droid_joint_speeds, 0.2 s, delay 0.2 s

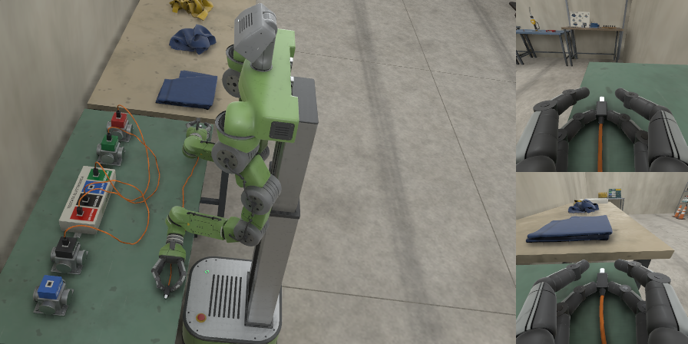R joints 27 -30 16 90 82 73 -13, 249 -525 27, -3 -95 -31, -100 3 0, 36, tips 18 -26 147, 18 26 146, -18 15 144, -18 -14 145. L joints -23 -38 30 81 65 133 -25, 257 361 28, 1 95 -31, 100 -1 0, 36, tips 18 26 146, 18 -26 147, -18 -15 144, -18 14 144. Torso joints 746. Base. Camera 98 1337 1502, -6 -73 -68, -99 -3 12

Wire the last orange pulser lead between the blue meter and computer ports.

[-0.04, -0.11, 0.12, 0.20, 0.07, 0.10, -0.25, 0.72, 0.000, 0.000, 0.000, 0.000, 0.000, 0.000, 0.000, 0.000, 0.000, 0.000, 0.000, 0.000, 0.00, -0.15, 0.15, 0.16, -0.12, 0.11, -0.23, 0.71, 0.000, 0.000, 0.000, 0.000, 0.000, 0.000, 0.000, 0.000, 0.000, 0.000, 0.000, 0.000, 0.000, 0.000, 0.000, 0.00]
